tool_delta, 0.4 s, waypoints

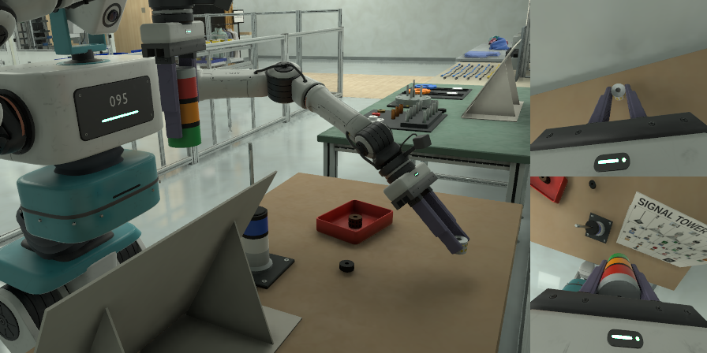R -144 176 786, 0 100 0, -30 0 -95, 54. L 360 440 841, 56 71 -43, -61 0 -79, 31. Base. Camera 1265, -1 33 95, 100 4 0

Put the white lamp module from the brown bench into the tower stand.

R500500499500500500490 L524552364475500524496 B500500500
